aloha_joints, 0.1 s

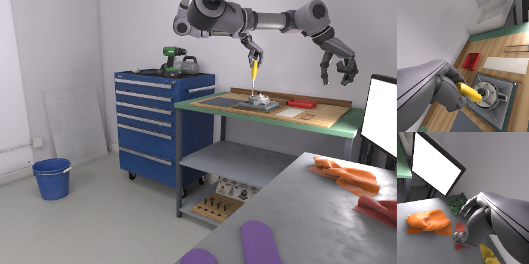R joints -21 28 115 11 -57 26, 379 -400 1120, 0 0 -100, 98 -18 0, 41, tips 15 19 124, 23 75 126, 5 75 125, -11 40 66, -27 38 59. L joints -19 25 110 7 -57 23, 382 411 1102, -3 7 -100, -98 -18 2, 19, tips 15 -28 124, 22 -64 125, 5 -61 125, -12 -43 56, -28 -40 50. Torso joints 794. Base. Camera -207 -1330 1243, 15 95 -29, 99 -15 1
[-0.332, 0.435, 1.926, 0.115, -0.996, 0.393, 0.20, 0.015, -0.028, 0.124, 0.022, -0.064, 0.125, 0.005, -0.061, 0.125, -0.012, -0.043, 0.056, -0.028, -0.040, 0.050, -0.372, 0.486, 1.999, 0.184, -0.989, 0.449, 0.43, 0.015, 0.019, 0.124, 0.023, 0.075, 0.126, 0.005, 0.075, 0.125, -0.011, 0.040, 0.066, -0.027, 0.038, 0.059, 0.794, 0.000, 0.000, 0.000]

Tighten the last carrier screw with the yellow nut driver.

[-0.228, 0.236, 1.852, -0.285, -1.221, 0.834, 0.04, 0.020, -0.064, 0.108, 0.020, -0.039, 0.114, 0.005, -0.049, 0.119, -0.012, -0.043, 0.056, -0.028, -0.040, 0.050, -0.370, 0.485, 1.998, 0.185, -0.989, 0.448, 0.43, 0.014, 0.018, 0.125, 0.023, 0.075, 0.126, 0.005, 0.076, 0.125, -0.011, 0.040, 0.066, -0.027, 0.037, 0.059, 0.795, 0.000, 0.000, 0.000]
